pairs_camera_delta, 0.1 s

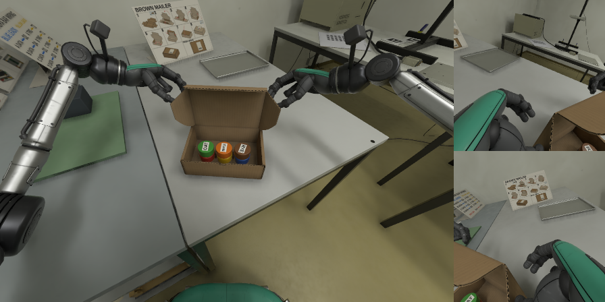R 137 -146 471, -75 51 43, -16 -76 63, 42, tips 15 18 124, 24 75 126, 7 76 125, -10 40 66, -21 39 59. L -141 -163 484, 73 59 35, -31 74 -60, 43, tips 15 -18 124, 24 -76 125, 7 -76 126, -10 -40 66, -22 -39 59. Base. Head 0 34. Camera 1172, 0 -65 -76

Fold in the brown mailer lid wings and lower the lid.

R: position x=-22 y=+8 z=-6 rotation rx=+1.0 ry=-2.5 rz=-4.5 grip=-1 thumb thumb_x=+1 thumb_y=+0 thumb_z=+0 middle middle_x=+0 middle_y=-1 middle_z=+0 ring ring_x=+0 ring_y=-1 ring_z=-1 little little_x=+0 little_y=+0 little_z=+0 | L: position x=+20 y=+10 z=-8 rotation rx=+1.0 ry=+2.8 rz=+4.1 grip=-1 thumb thumb_x=+1 thumb_y=+0 thumb_z=+0 index index_x=+0 index_y=+0 index_z=+0 middle middle_x=-1 middle_y=+1 middle_z=-1 ring ring_x=+0 ring_y=+0 ring_z=+0 little little_x=+0 little_y=+0 little_z=-1 | base forward=+0 left=+0 turn_left=+0.0
